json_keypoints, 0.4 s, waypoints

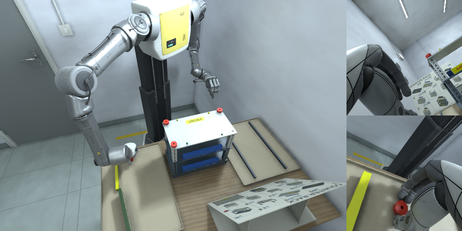R 280 -532 21, -1 0 -100, -67 74 0, 31, tips 15 27 134, 26 73 136, 7 74 135, -11 43 71. L 369 80 163, 75 -52 -42, -34 24 -91, 19, tips 12 -8 134, 22 -42 120, 5 -43 116, -11 -41 115. Base. Camera 825 -733 871, -50 50 -71, 72 70 -2
{"right": {"points": [280.3, -531.8, 141.2, 296.7, -550.8, 21.1, 262.4, -513.1, 21.3], "thumb": [14.6, 26.5, 133.9], "index": [25.9, 73.4, 135.5], "middle": [6.7, 73.8, 135.4], "ring": [-10.7, 43.3, 71.3]}, "left": {"points": [280.0, 142.3, 213.1, 362.8, 84.8, 145.2, 376.0, 75.4, 180.2], "thumb": [11.6, -7.9, 133.6], "index": [21.7, -41.9, 119.7], "middle": [5.4, -43.4, 116.2], "ring": [-11.0, -41.1, 115.2]}, "base": [0.0, 0.0, 0.000]}

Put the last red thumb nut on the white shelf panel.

{"right": {"points": [280.4, -531.2, 141.1, 292.1, -546.2, 21.2, 267.0, -517.7, 21.1], "thumb": [15.8, 31.3, 133.9], "index": [25.9, 64.6, 135.6], "middle": [6.6, 65.6, 135.4], "ring": [-10.7, 43.3, 71.1]}, "left": {"points": [280.0, 143.1, 213.1, 362.6, 85.6, 144.9, 376.0, 75.9, 180.6], "thumb": [11.3, -7.8, 133.5], "index": [21.5, -41.6, 119.9], "middle": [5.4, -43.3, 116.1], "ring": [-11.0, -41.0, 115.2]}, "base": [-0.2, -0.1, 0.000]}
